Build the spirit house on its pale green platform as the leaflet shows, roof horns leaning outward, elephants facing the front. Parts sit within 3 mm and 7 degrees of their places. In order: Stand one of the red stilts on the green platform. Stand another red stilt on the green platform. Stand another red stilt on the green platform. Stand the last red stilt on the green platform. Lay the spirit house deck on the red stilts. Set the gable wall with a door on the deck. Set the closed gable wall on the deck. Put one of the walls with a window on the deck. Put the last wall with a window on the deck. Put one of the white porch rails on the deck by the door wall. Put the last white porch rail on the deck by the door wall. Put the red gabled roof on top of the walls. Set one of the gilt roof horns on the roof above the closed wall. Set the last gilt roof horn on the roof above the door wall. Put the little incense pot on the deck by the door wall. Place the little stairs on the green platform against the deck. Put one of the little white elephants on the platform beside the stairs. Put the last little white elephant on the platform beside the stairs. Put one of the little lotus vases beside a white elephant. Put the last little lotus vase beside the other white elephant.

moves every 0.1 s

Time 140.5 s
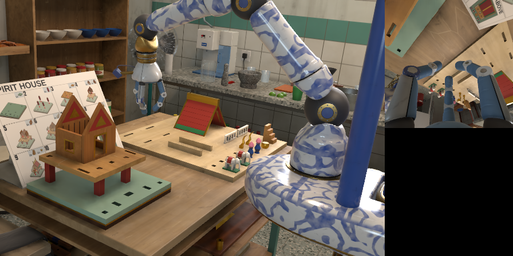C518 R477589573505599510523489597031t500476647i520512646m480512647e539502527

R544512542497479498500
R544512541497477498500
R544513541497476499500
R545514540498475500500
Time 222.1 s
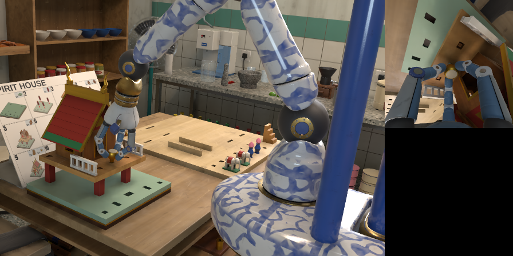C518 R460606511482598513418478552024t500485646i520511647m479511646e529491485

R499505501498500498500
R498505501498500498500
R499504501498500497500
R499504501498500496500
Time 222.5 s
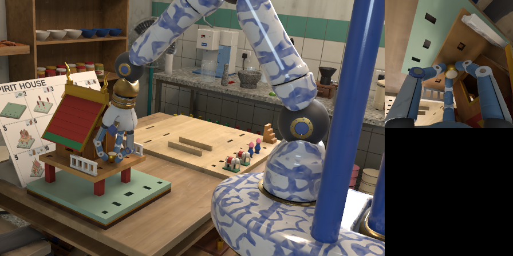C518 R459608511486598510417483553024t500485646i520511647m480511646e527492487

R499504501498500497500
hold
Rm509497497
hold
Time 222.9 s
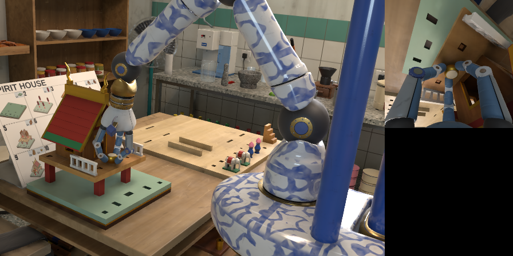C518 R459609512488599508416486553024t500485646i520511647m480512646e525494488

hold
R500500500t500501499i496498498m504498498
Rt500499500i499500500m500499500
R500499500i501500500m499500500
Rt500499500i501501500m499501500
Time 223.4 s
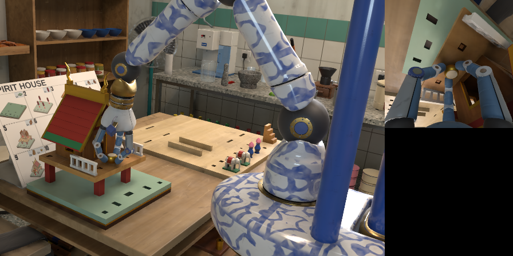C518 R459609511488599508416486553026t500484646i521512647m478512647e526493488

Rt500498500i502501500m499501500
Rt500497500i502502500m498502500
Rt500489501i506503500m494504500
Ri504503500m495503500
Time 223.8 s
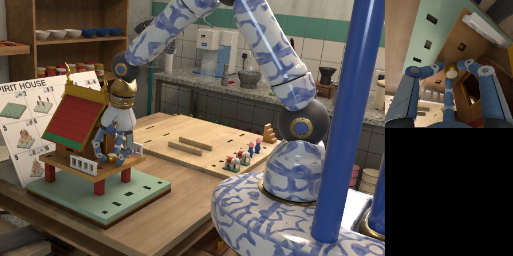C518 R459609511488599508416486553037t500477646i524514647m475515647e526493488

Rt500492500i502501500m498501500
R501499500i499500500m501499500
R506491496t500498500m502499500
R513482493t500496500i502501500m499501500
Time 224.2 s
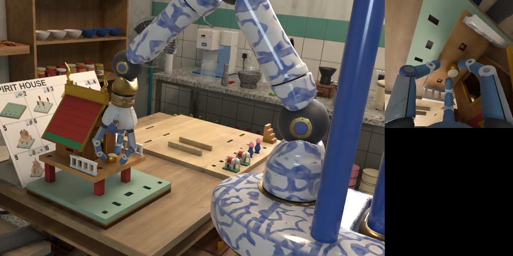C518 R461606511488599508416486553041t500472646i525515647m474515647e527493488

R519478499t500492500i506503500m495503500
R522479511
R527480525
R536478534m498501500
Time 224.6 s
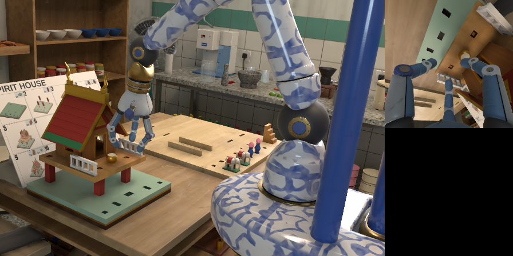C518 R471597517488599508416485553054t500464646i530517647m470517647e537487487

R542478539501500500500
R544481540
R546485541501500501500
R547488541502500503500
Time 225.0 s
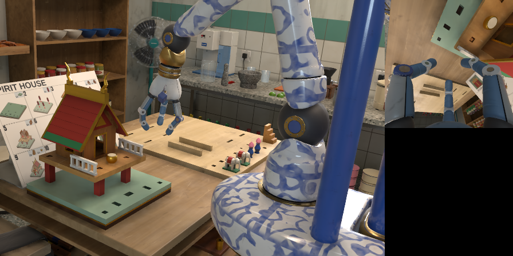C518 R489590534486599509417483553055t500464646i531518647m469518647e550483487

R549492541503500503500
R549495540503500503500
R549499540503501504500
R550501540503501504500
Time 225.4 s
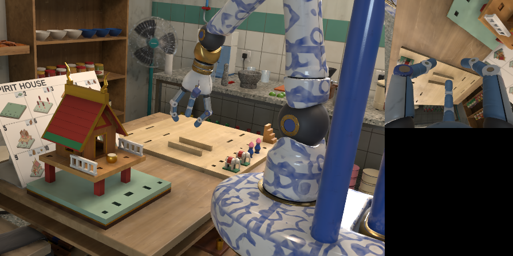C518 R507588549481597513418477552055t500464646i531518647m469518647e559481487

R550504540504500504500
R549506540504500504500
R549509540503500504500
R549510541503500503500
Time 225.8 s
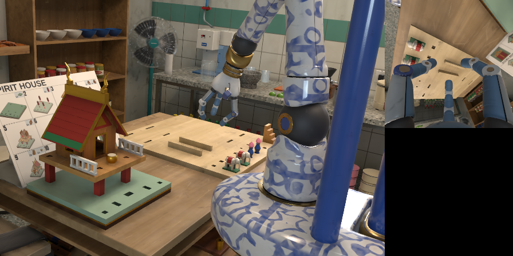C518 R530591568474595517420469551055t500464646i531518647m469518647e562482493

R548511541503500503500
R547512541503500503500
R546513541503500503500
R545514542503501502500
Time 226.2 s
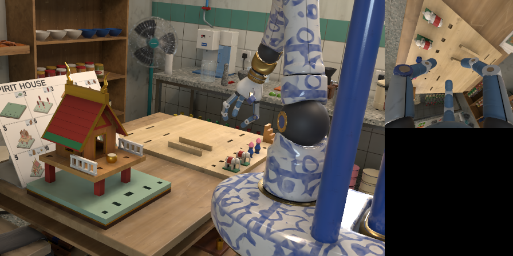C518 R549596586469593520422463550055t500464646i531518647m469518647e564486507

R545514543
R544514543501500501500
R543514544
R542515544
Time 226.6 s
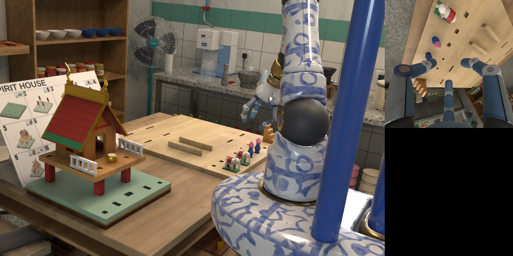C518 R567602604468592520422462550055t500464646i531518647m469518647e570496524

R541515545
R541515546
R540515547
R539515546
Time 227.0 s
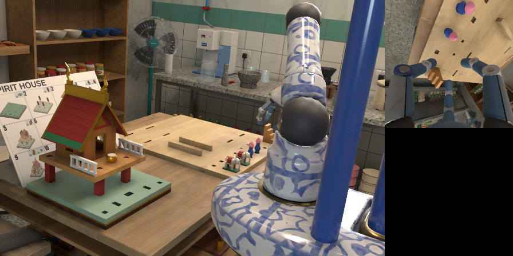C518 R584609623468593520422462550055t500464646i531518647m469518647e579512540

R536514545
R531514541
R521515531
R510515521
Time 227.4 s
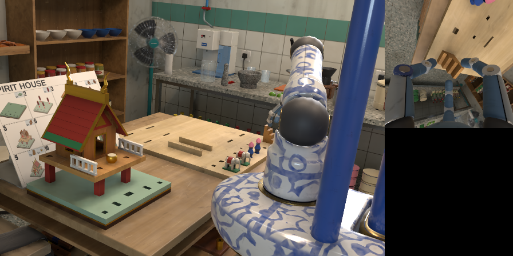C518 R596615638468593520422462550055t500464646i531518647m469518647e588534551

R502510512
R499506505
hold
hold
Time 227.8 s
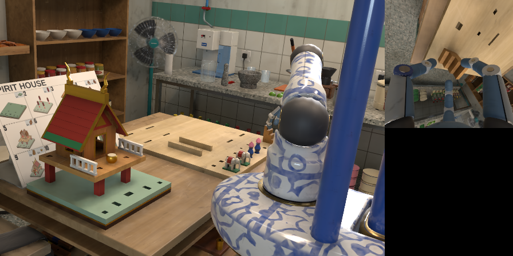C518 R596617640468593521422462550055t500464646i531518647m469518647e589540553

hold
hold
hold
R498504501
R496509502501501500500
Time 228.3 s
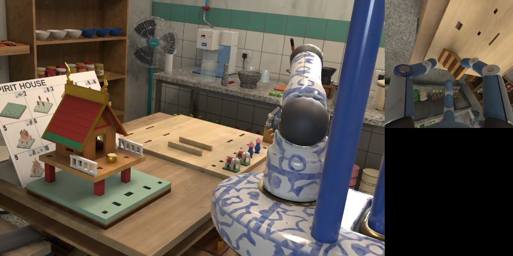C518 R595618640468592521422462550055t500464646i531518647m469518647e589540553

R494513503
R494514503
R495514503
R496513503
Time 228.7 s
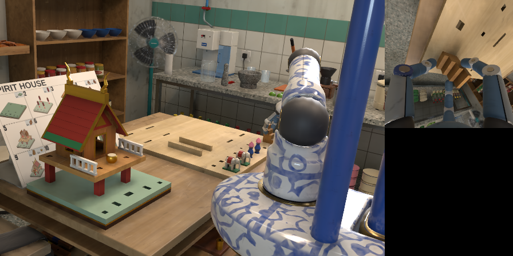C518 R593624642468592522423462550055t500464646i531518647m469518647e588543554

R497508502
hold
R500500500
Rt500502500i497498500m503499500
Rt500504500i495497500m505497500
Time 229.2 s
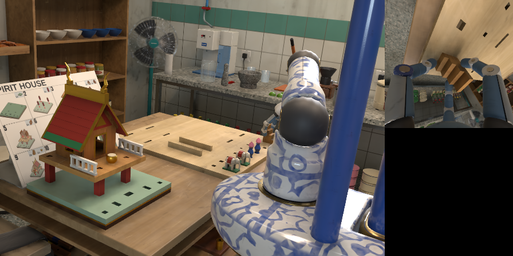C518 R592626642468592522423462550054t500464646i530517647m469518647e587545554

Rt500504500
Rt500504500i495497500m504497500
Rt500504501i499500500m505497500
Rt500504501m501500500
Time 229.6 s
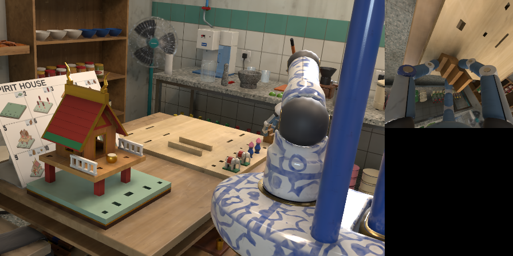C518 R592626642468592522423461550044t500470647i527515647m473515647e587545554

Rt500505500
Rt500506499m500501499
Rt500506499
Rt500505500
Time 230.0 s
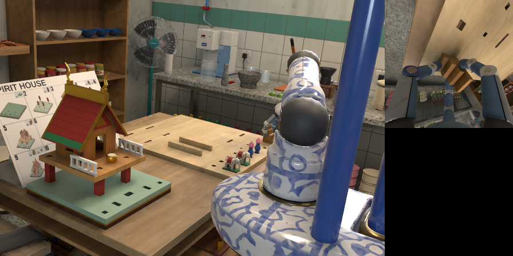C518 R592626642468592522423462550042t500476646i527516647m473516647e588545554

Rt500502499i495497498m505497499
Rt500504498i489494496m510494497
Rt500508496i485491494m515491494
Ri485492494m515492494
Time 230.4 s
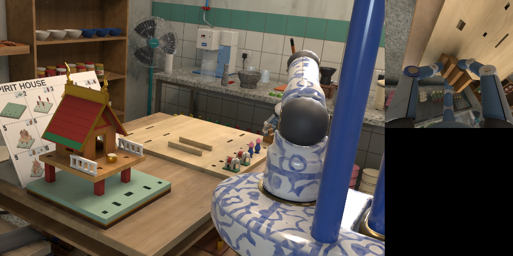C518 R592626642469592522423462550036t500479645i526513646m474513646e587545554

hold
Ri486494495m514494495
hold
hold
R500494500
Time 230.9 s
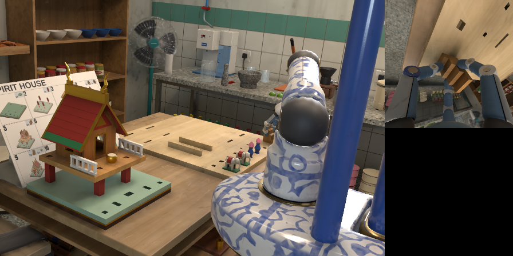C518 R592625642469592522423462550035t500479645i525513646m474513646e587544554

R499487500
R498483499
R494484497
R482487492e483476496
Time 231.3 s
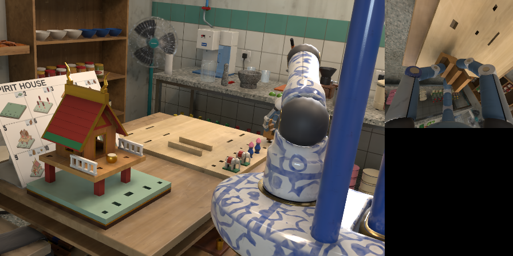C518 R591619641468592522423461550031t500484643i525510646m474510646e587540553

R469488485e475464492
R457488477
R451487470
R449487466499499499500
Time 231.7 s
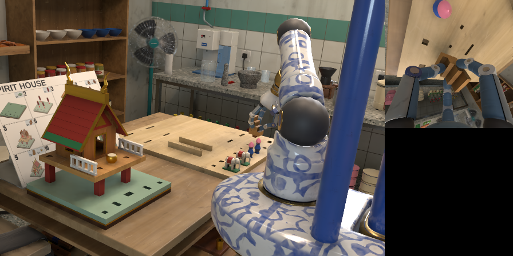C518 R573614631469592523423461550031t500484643i525510646m474510646e575523547

R449486463
R452486461
R453486459t500501499
R455486458i485497495
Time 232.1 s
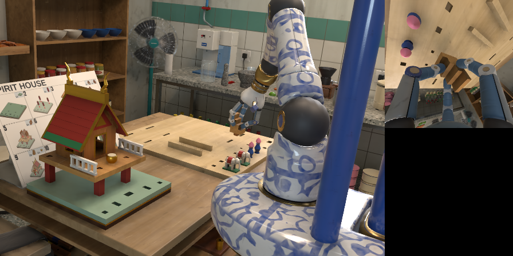C518 R553609614469592523422462550031t500484643i525510646m474510646e565506535

R456486458
R458486456
R458486454499499501500m515497495
R460486452i486497495
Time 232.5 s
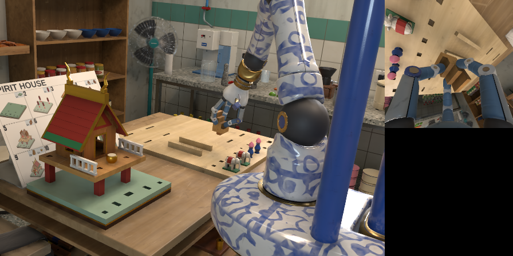C518 R536603595468592523422461549031t500483643i525510646m474510646e559494521

R461487451
R463488451
R463488450
R465488449499499500500
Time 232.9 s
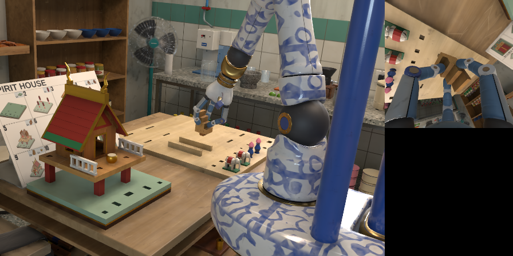C518 R520598574468592522422461549031t500483643i525510646m474510646e557486504

R466489449
R467491448
R468493447t500501500m515498495
R469494446
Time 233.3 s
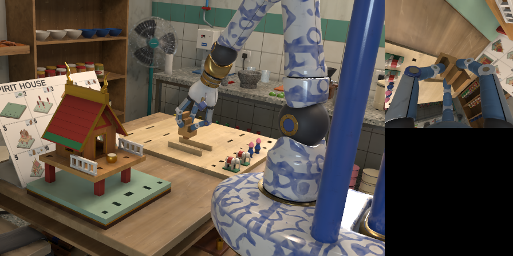C518 R507595552468592522422461549031t500483643i525510646m475510646e558481490

R469496445
R469499445
R469503446498500500500i485497495
R469507446
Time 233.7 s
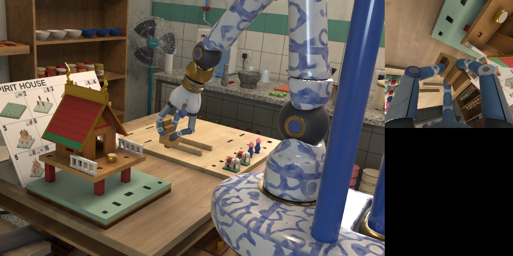C518 R494595529468592521422462549031t500483643i525510646m475510646e561480481

R469511447
R468518449
R468524453
R470530461
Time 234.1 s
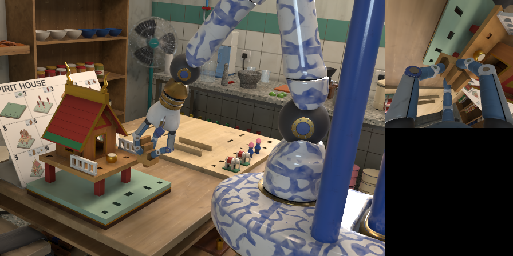C518 R481603509468593521421462549031t500483643i525510646m475510646e552481479

R474534469
R482532482
R490526492
R497516498
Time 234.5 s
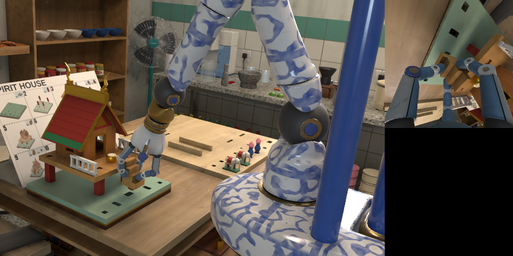C518 R475615502469593521422462549031t500483643i525510646m475510646e535487473

R500508500
hold
hold
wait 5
R499500501i485498495
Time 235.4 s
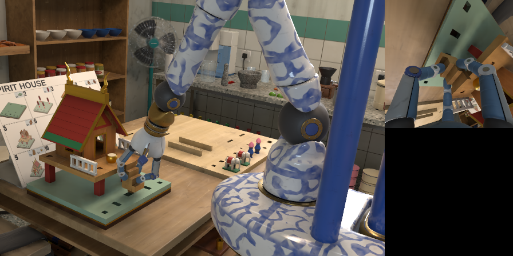C518 R475617502468592521422462549031t500483643i525510646m475510646e532488472

R497501501500500499500
R496502502
R495502502499500498500
R495502502
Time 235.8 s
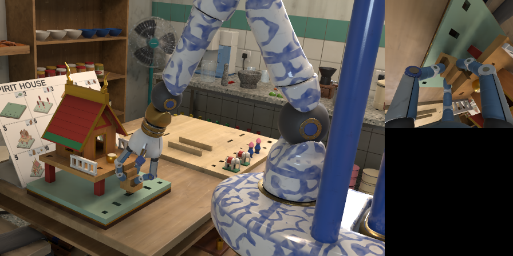C518 R473617503470593520421464549031t500483643i525510646m475510646e531489474

R496502502499501499500
R497502502
R497503501500500499500
R498504501
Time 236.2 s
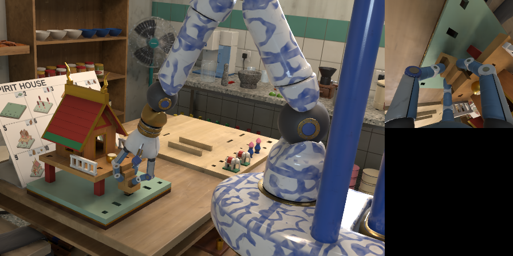C518 R472619503471594520421465550031t500483643i525510646m475510646e529490476

R499505501
R500505500
R500505500
R500505500
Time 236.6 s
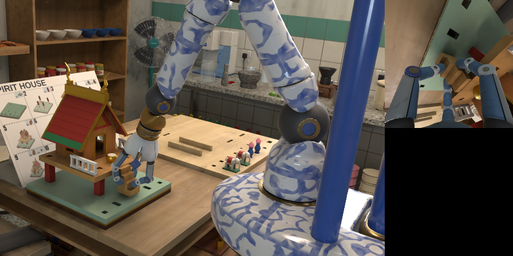C518 R471621503472594520421465550031t500483643i525510646m475510646e527491476

R500504500
R500503500
hold
hold
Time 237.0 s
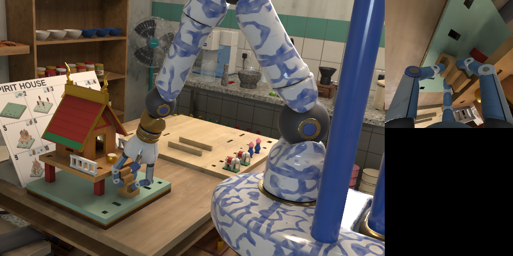C518 R471622504471594520421465550031t500483643i525510646m475510646e525492475

hold
Ri492499498m508499498
Rt500501500i499500500m501500500
R500499500t500499500i501501500m499500500
Rt500498500i501501500m499501500
Rt500497500i502501500m499501500
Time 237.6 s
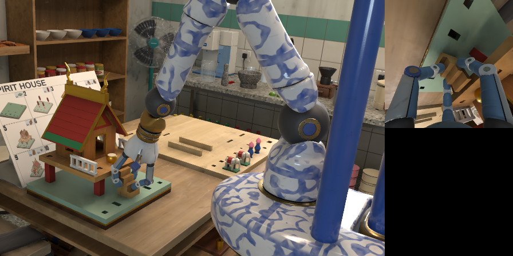C518 R471622503472594520421465550035t500482643i527511646m472511646e526492475

Rt500496500m498502499
Rt500487502i506506500m493506500
Rt500486502i504506500m494507500
Rt500488502i502505500m497505501
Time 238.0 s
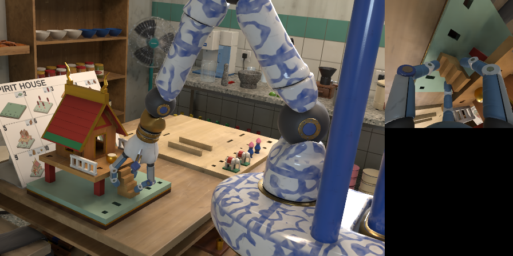C518 R471622503471594520421465550052t500469645i531516646m467517646e526492475

Rt500493501m501502500
R501498499t500497501m502500500
R504488498t500498501m502500500
R507478496
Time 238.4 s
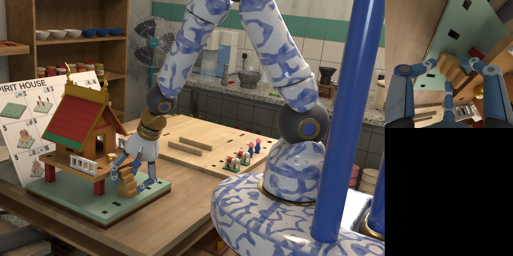C518 R472619503471594520421465550055t500464646i531517646m469518646e528491475

R509474496
R511476498500500499500t500503500i498499500m502499500
R516483506499501497500t500505500i493496500m507497500
R524490514498501495500t500505500i495497500m508496500
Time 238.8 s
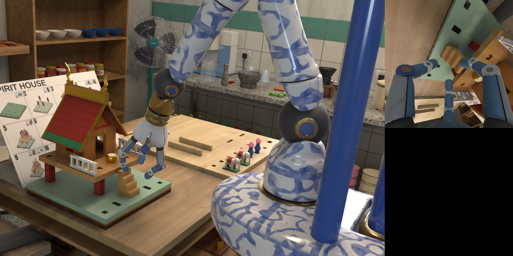C518 R478610504474595519420467551048t500468647i528516646m472516646e539485478

R534494525497501492500t500505500i496498500m504498500
R542494532497502489500t500505500i496498500m504498500
R548494536496503487500t500501500i498500500m501499500
R548495537496503486500t500504498i494497498m506496498
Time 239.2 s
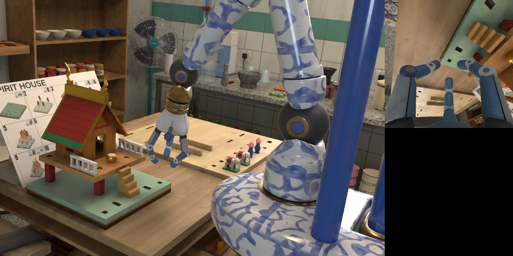C518 R496608517489598515418482554039t500472647i524514646m477514646e548483484

R548496538496503485500t500501500i499500500m500499500
R548498540497502486500t500505499i495497499m505497499
R547500540498502488500t500508498i492495497m508495497
R547502541499502490500t500499500i500500501m500500501
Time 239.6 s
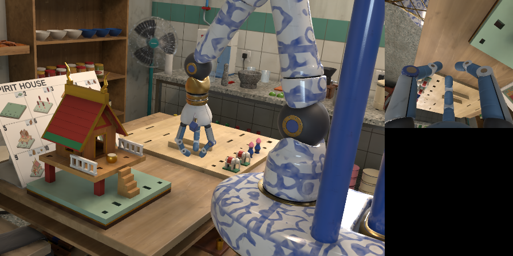C518 R516608533507599511418499557025t500478645i518510644m483510644e551483490

R547505541t500497502i503502502m496502502
R547508542500501497500t500496502
R547511541m497502501
R545513540
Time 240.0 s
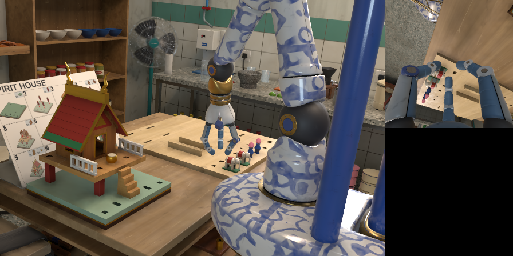C518 R535611550510599510419503558035t500474647i522513647m478512647e552485498

R540514536i501500500
R534514531
R524515522
R514515513
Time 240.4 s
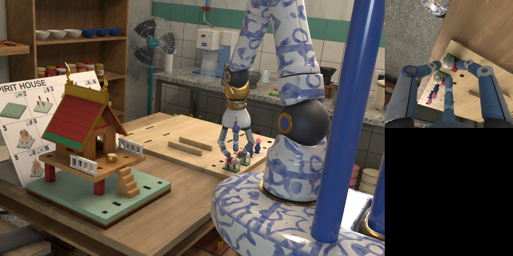C518 R548617561511599510419503558035t500474647i522513647m478513647e554488509

R506511505
R502506502
hold
R500501500
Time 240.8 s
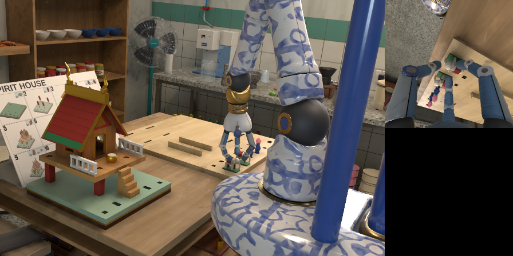C518 R549620562511599510419503558035t500474647i523513647m478513647e553490512

hold
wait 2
R500504501
R501509501501500500500
R502513501
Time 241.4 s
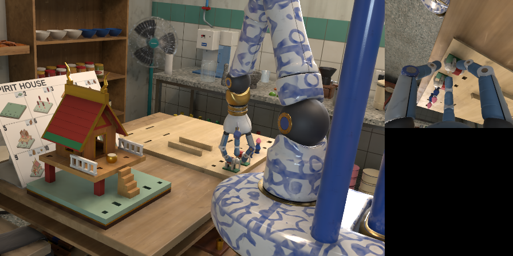C518 R549622562511599511419503558035t500474647i523513647m478513647e552491513

R502512501
R501507501
hold
hold
Rt500503500i497498500m503499500
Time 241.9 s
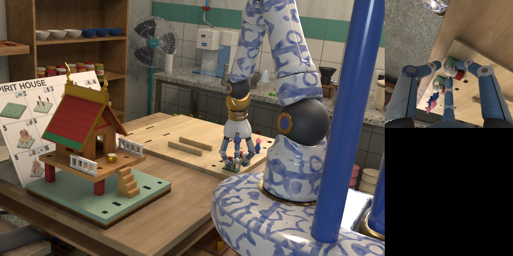C518 R549625563511599511419502558035t500474647i523513647m478513647e551493515

Rt500505500i495497500m505497500
Rt500505500
Rt500505500i495497500m505497500
Rt500505500i497499500m505497500
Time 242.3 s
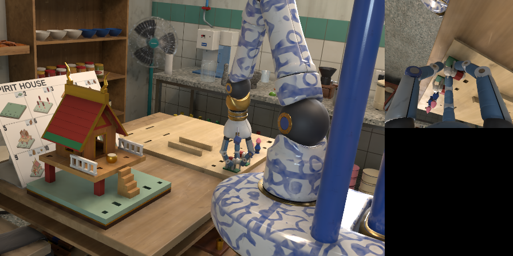C518 R549625563511599511419502558026t500479647i519511647m481511647e551493515

Rt500505500i499500499m501500499
Rt500502499i494497498m505497498
Rt500505497i490494495m509495495
Ri490494496
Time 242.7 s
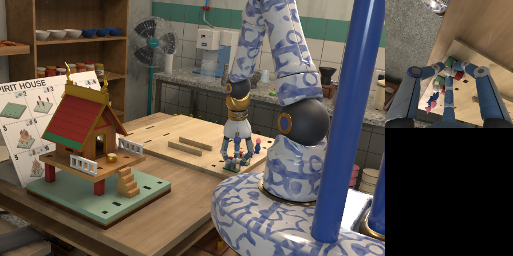C518 R549625563511599511419502558023t500481647i518510647m483510647e551493515

Ri491496496
R500500500
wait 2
R500494500t500506497i491496496m508495496
R500487500
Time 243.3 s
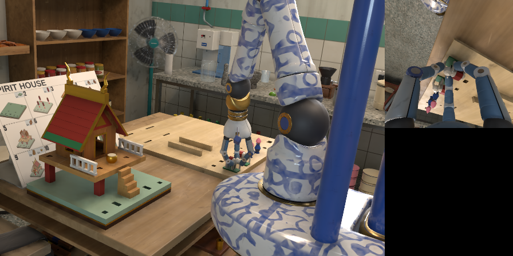C518 R549624563511599511419502558022t500481646i517510647m483510647e551492515

R499484499m508494496
R497484497i491495496
R490486490t500507498i491494496m509494496
R481489482t500507497
